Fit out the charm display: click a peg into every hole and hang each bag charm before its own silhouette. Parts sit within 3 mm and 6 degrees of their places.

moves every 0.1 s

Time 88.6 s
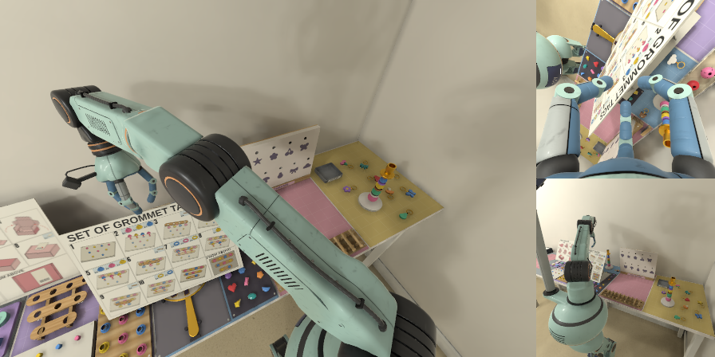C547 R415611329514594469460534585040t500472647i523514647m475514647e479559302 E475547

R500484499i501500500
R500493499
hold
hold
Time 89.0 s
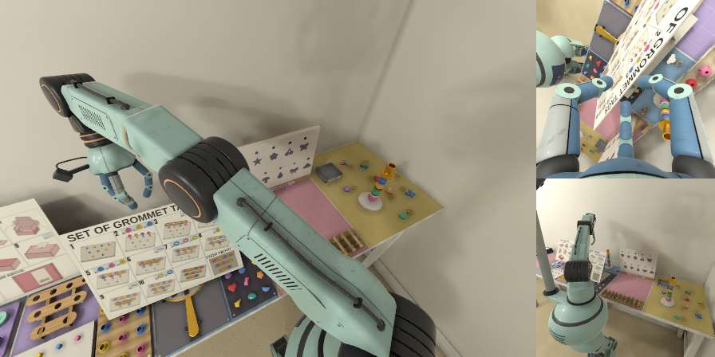C547 R415607329515594469460534585040t500472647i524514647m475514647e479560302 E475547

hold
B496497500
B487491500
B477484500
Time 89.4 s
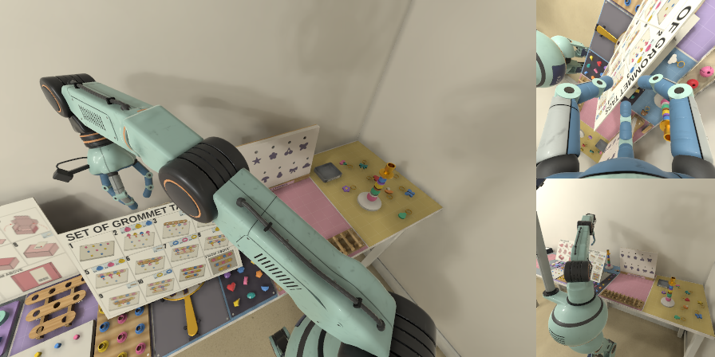C548 R416607328515594469460535585040t500472647i524514647m475514647e480560302 E475547

B467477499
B459471499
B456469499
B456469499
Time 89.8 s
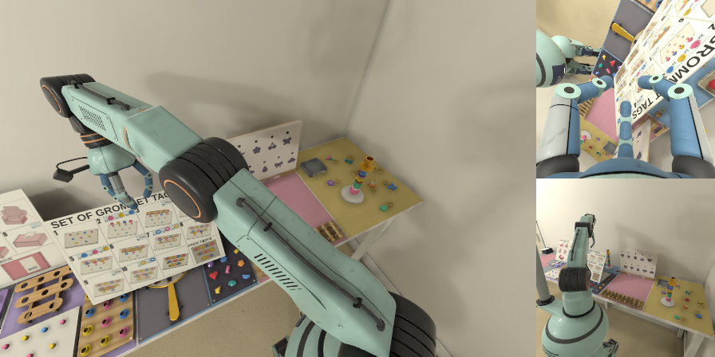C547 R415607329515594469460535585040t500472647i524514647m475514647e478560302 E475547

B459471499
B464475500
B473481500
B484488500
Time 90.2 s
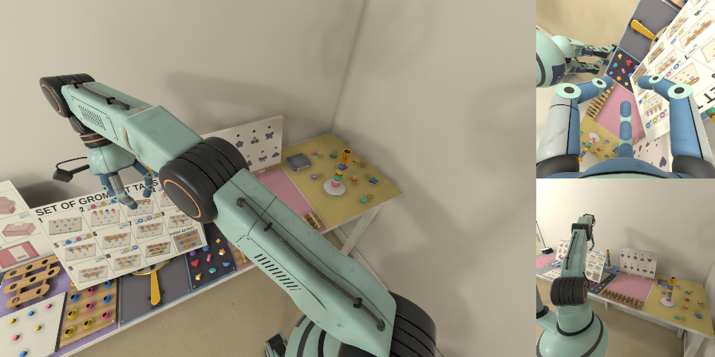C547 R415606329514594469460534585040t500472647i524514647m475514647e478560303 E475547

R497502502
hold
hold
hold
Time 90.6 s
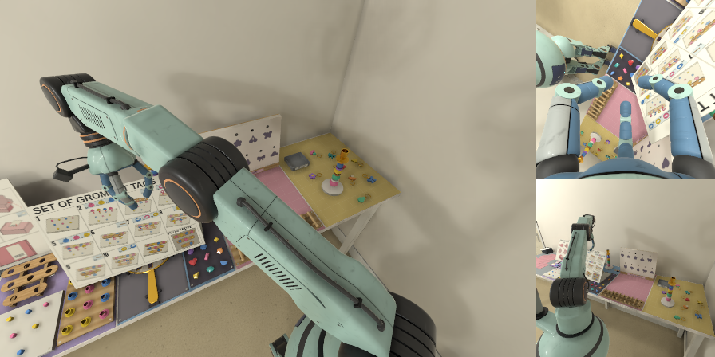C548 R415607328515594469460535585040t500472647i524514647m475514647e480560302 E475547

hold
hold
hold
R500501501t500501500i498499500m502499500
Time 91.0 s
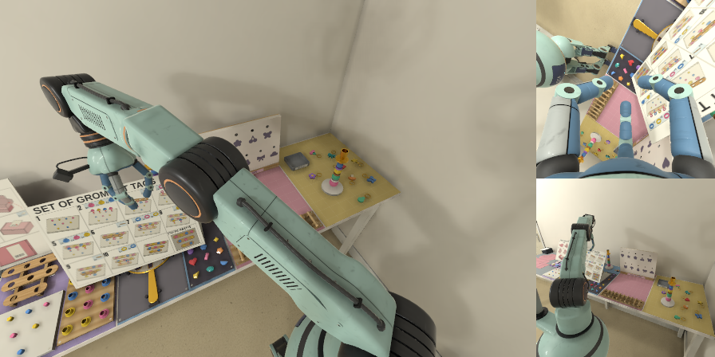C547 R415607329515594469460534585040t500472647i524514647m475514647e479560302 E475547

R505506501499497500500t500505500i495497500m505497500
R510513503499494500500
R518524505498489501500t500503499i496498498m504497498
R525534507498485503500t500507497i491495496m509495496
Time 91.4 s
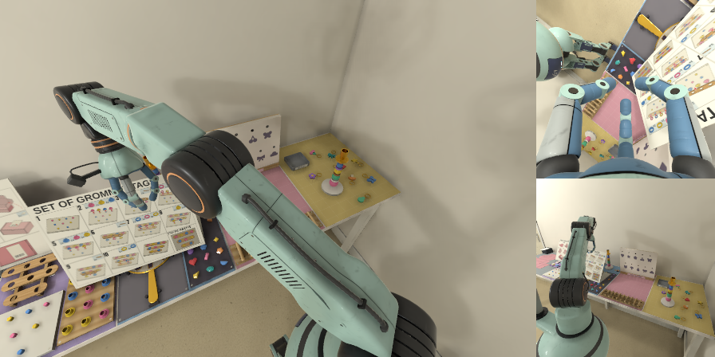C547 R420613330517593469452536580030t500476647i520511647m480512647e482556303 E475547

R532541508499482505500t500501500i499500500m501499500
R536545508500480506500
R539546507500479507500i504502502
R541549507501478508500m498501501
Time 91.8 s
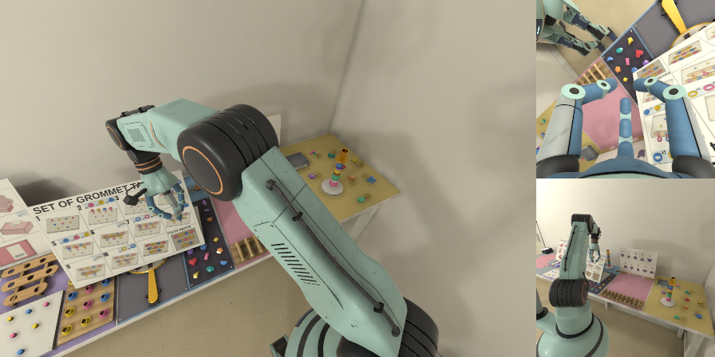C547 R435632334517595473428531562027t500478646i518511646m482510646e491546303 E475547

R542549505502478509500
R543549505502478509500
R544548505503478509500
R544547504504478509500
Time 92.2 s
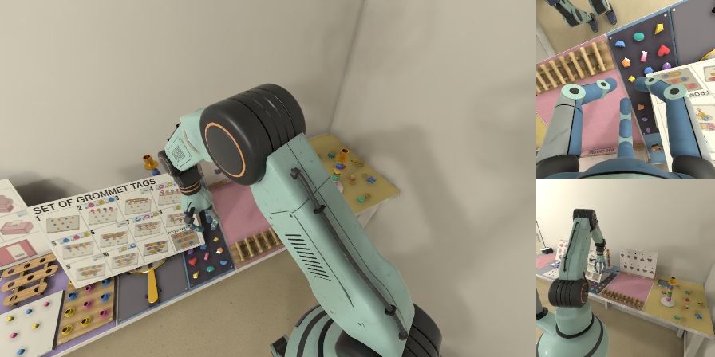C547 R453654337512597481408518535028t500478646i519511646m481511647e498540304 E475547

R541543503505480508500
R536538502505482507500
R526528502504486505500
R516517501502492503500
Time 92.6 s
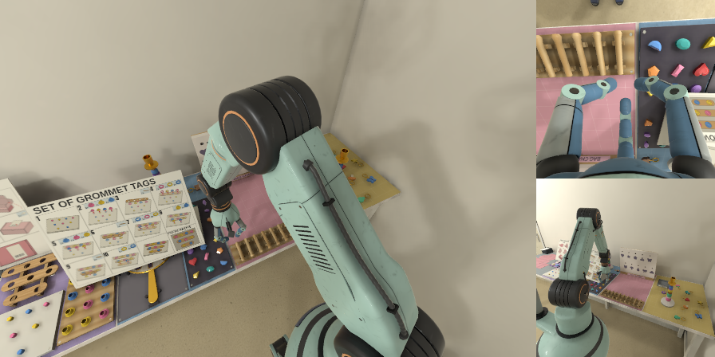C547 R468671338505599489401506511028t500478646i519511646m481511647e503540308 E475547

R507508500501496501500
hold
hold
hold
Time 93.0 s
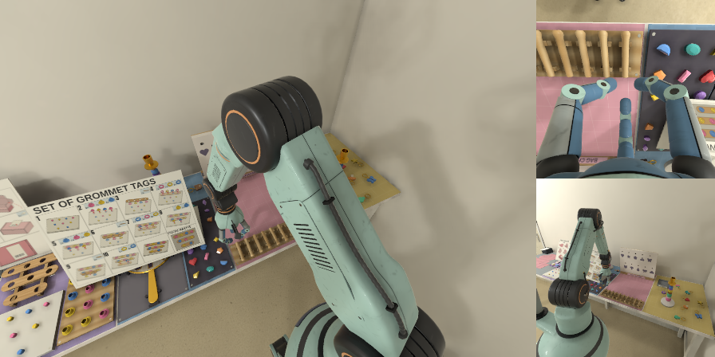C547 R470673338505599491400505507028t500478646i519511646m481511647e503540308 E475547

hold
R501506499501501501500
R502514497502501501500
R503521495503500502500
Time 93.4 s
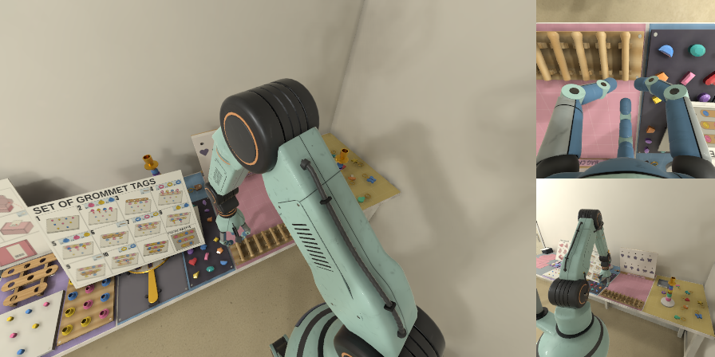C547 R471677337503600493400504508028t500478646i519511646m481511647e502541309 E475547

R504525494503500502500
R504522493
R503516493
R504509491
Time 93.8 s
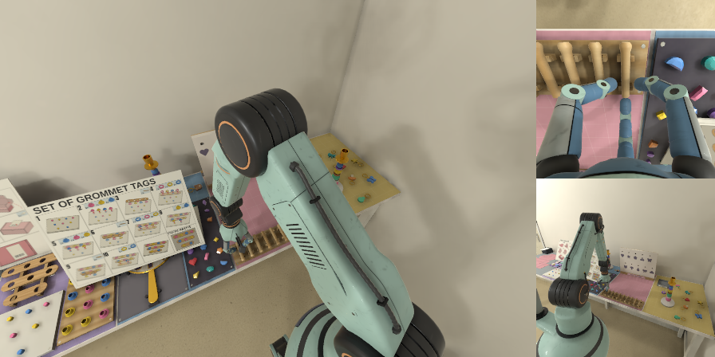C547 R473685334502600495400503508028t500478646i519511646m481511647e499545311 E475547

R504502490500500501500
R501493491500502502500
R497487492501506503500
R495488488501511505500
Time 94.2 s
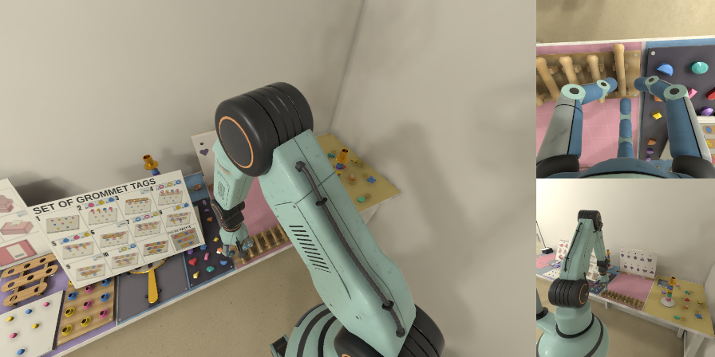C547 R472682330498600496401499515028t500478646i519511646m481511647e501542309 E475547

R493492483502516507500
R495496480503521509500
R499498480505524509500
R508499485506524506500
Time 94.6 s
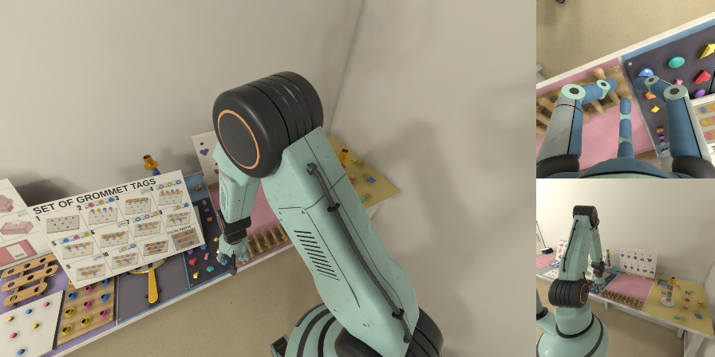C547 R471681322486599505412485545028t500478646i519511646m481511647e502537304 E475547

R515499490507523503500
R518499492507520502500
R520500494507517500500
R517505494505512498500
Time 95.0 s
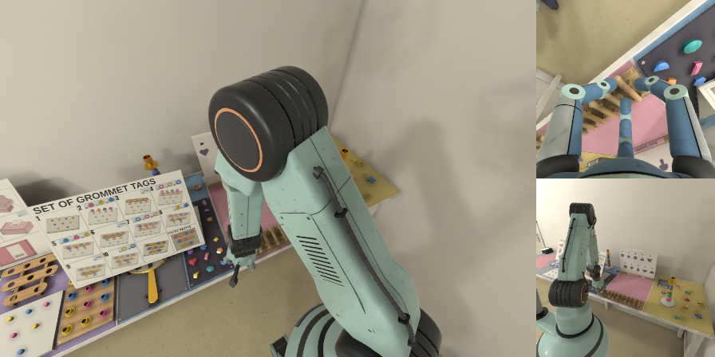C547 R479680320487597519428478566028t500478646i519511646m481511647e502534300 E475547

R511511493502506498500
R505511495501502498500
R501505498
hold
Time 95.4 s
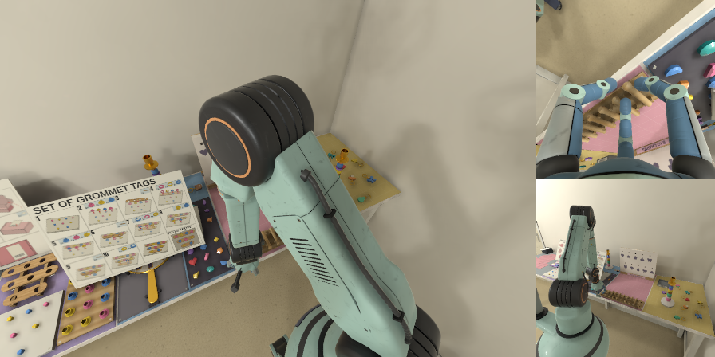C547 R481684318490597521430478568028t500478646i519511646m481511647e499537300 E475547

hold
R501505500500499500500
R502509500500498500500
R501508500
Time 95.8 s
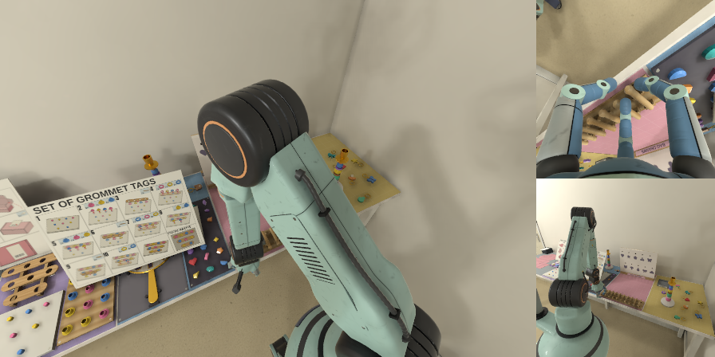C547 R482686318490597520429479567028t500478646i519511646m481511647e498538301 E475547

R500506500
hold
R500501500
hold
Rt500511500i490495500m509495500
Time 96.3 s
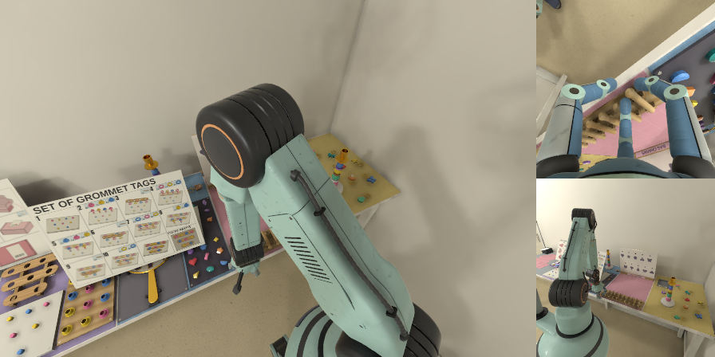C547 R482687318490597520429478567028t500478646i519511646m481511647e497540303 E475547

Rt500503499i496498498m504498498
Rt500503500i497498500m504498500
Rt500503500i499500500m501500500
Rt500505499i495497499m505497499
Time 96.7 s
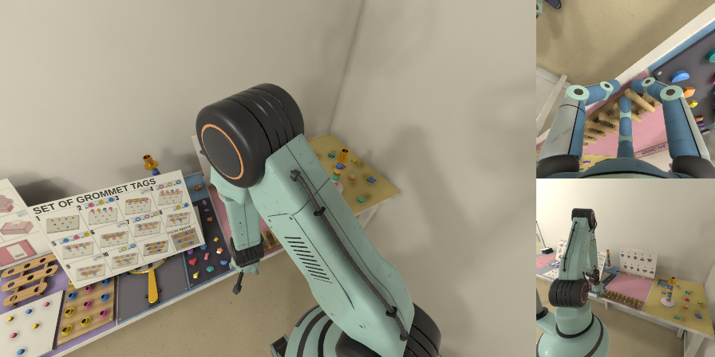C547 R482687318490597520429478567018t500483646i515509646m485509647e497540303 E475547

Rt500507497i491495496m509495496
Rt500507496i489494494m511494494
hold
Rt500503499
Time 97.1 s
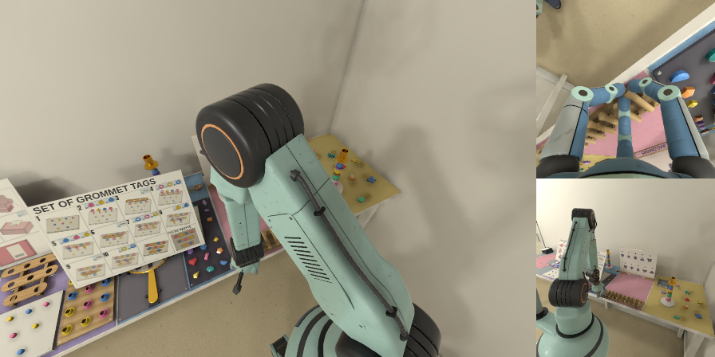C547 R482687318490597520429478567009t500491643i513505645m487505645e497540302 E475547

hold
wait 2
R500493500
R499485502499499501500
R497478507499499503500
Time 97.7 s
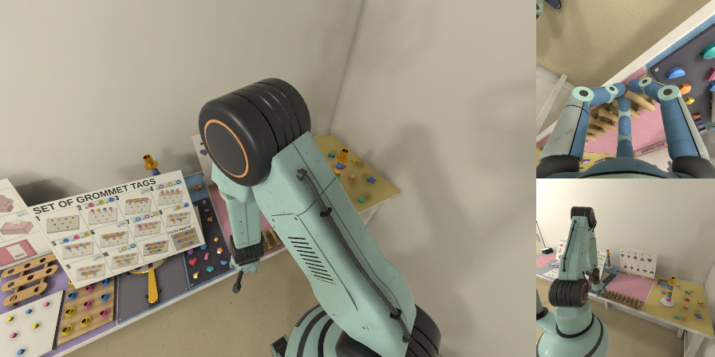C547 R482684318489597520429478567009t500491644i514505645m487505645e499537301 E475547

R495474514499500504500
R491474524498501505500
R486476534497501505500
R483479545497501505500
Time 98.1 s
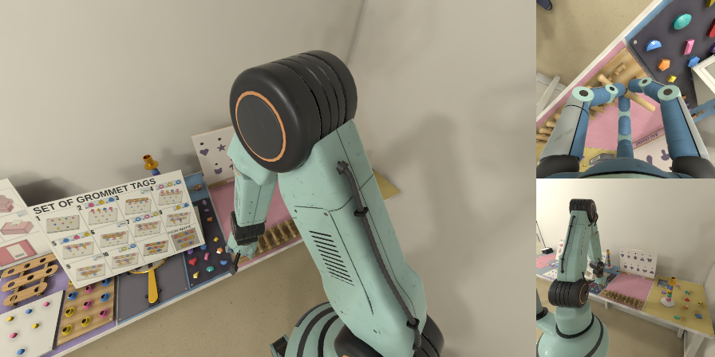C547 R478674326483597518431475568009t500491644i514505645m487505645e509530300 E475547

R481481554498501504500
R481482559499501502500i489498496
R482484559500502500500
R482486559501502499500
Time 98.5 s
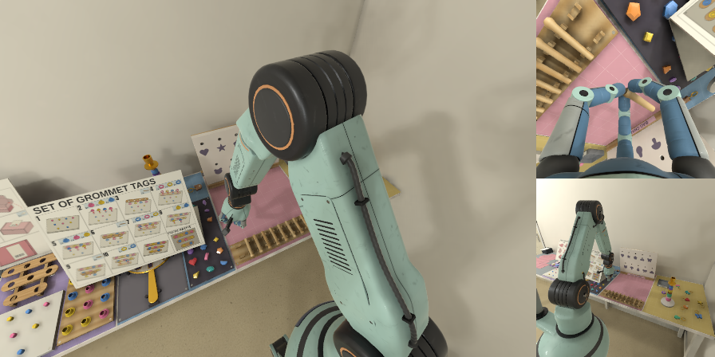C547 R469665353479597515433475570009t500491644i513505645m487505645e512532306 E475547

R481486560501502498500
R480486560502502497500
R479487559503502497500
R480490554503503497500
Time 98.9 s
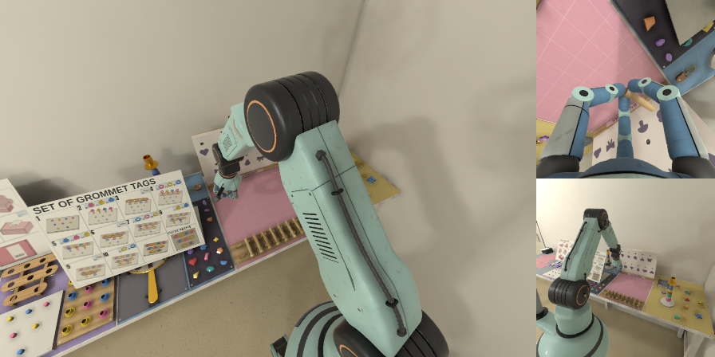C547 R460659379484597517434477571009t500491644i513505646m487505645e509541315 E475547

R482493547504503497500i489499495
R486496534504502497500
R491498520
R495499509
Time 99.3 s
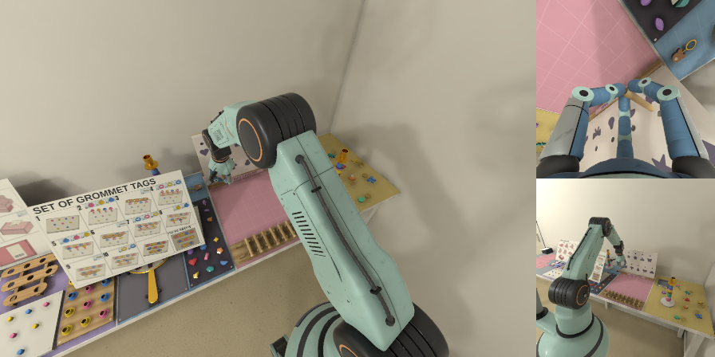C547 R455657394488597521435477573008t500491644i513505646m487505645e505551321 E475547

R498499503501500500500
hold
R500500500501500500500
hold
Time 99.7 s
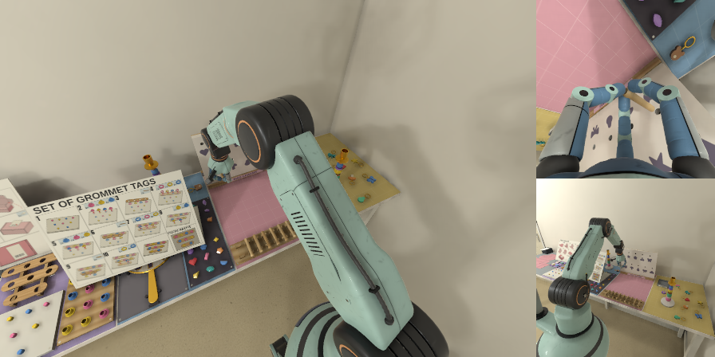C547 R454657395489597522435476572008t500491644i513505646m487505645e504551321 E475547

hold
R498500503
R496500506500499500500m510498496
R495500508
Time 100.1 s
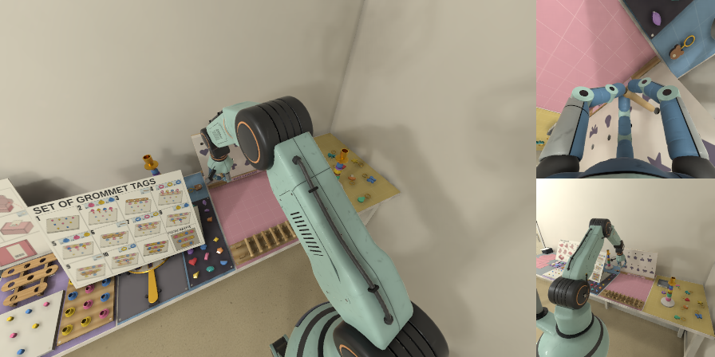C547 R453657396488597522435476572008t500491644i513505646m487505645e504552322 E475547

R495500509
R496500508
R497499506m510497495
hold
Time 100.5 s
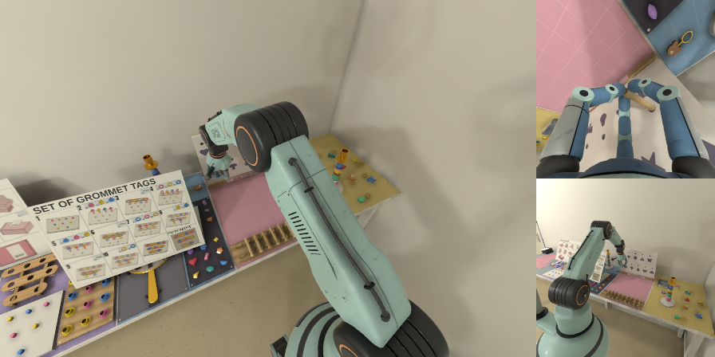C547 R451656400488597522434476572008t500491644i513505645m487505646e503555323 E475547

hold
hold
R499500502
R498500504i489499495
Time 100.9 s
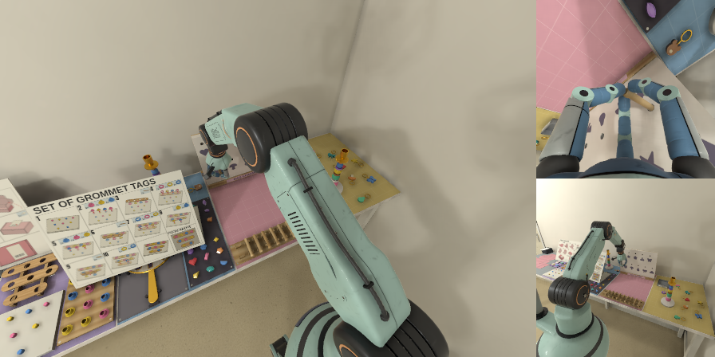C547 R451656400488597522434476572008t500491644i513505645m487505645e503556324 E475547

hold
R499500502
Rm510498496
hold
Rt500504497i487499494m512497494
